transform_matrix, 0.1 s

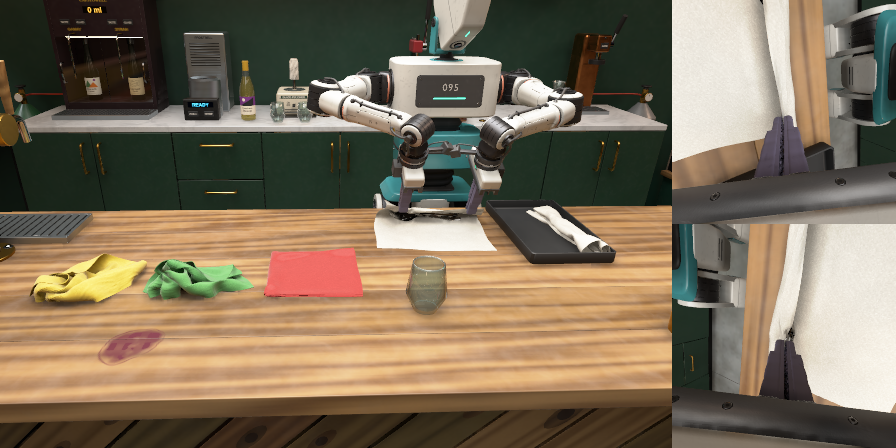R 425 -172 971, -44 0 -90, 90 -1 -44, 2. L 428 13 964, -43 0 -90, -90 0 43, 2. Base. Camera 1650 -411 1463, -91 4 -40, 4 100 1
right matrix: 0.007 0.899 -0.438 0.425 1.000 -0.009 -0.001 -0.172 -0.005 -0.438 -0.899 0.971; gripper: 0.002
left matrix: -0.003 -0.901 -0.433 0.428 -1.000 0.002 0.004 0.013 -0.003 0.433 -0.901 0.964; gripper: 0.002
base: 0.000 0.000 0.000

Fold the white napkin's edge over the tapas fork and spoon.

right matrix: 0.006 0.891 -0.454 0.433 1.000 -0.007 -0.002 -0.173 -0.006 -0.454 -0.891 0.966; gripper: 0.000
left matrix: -0.003 -0.889 -0.458 0.436 -1.000 0.000 0.007 0.014 -0.006 0.458 -0.889 0.958
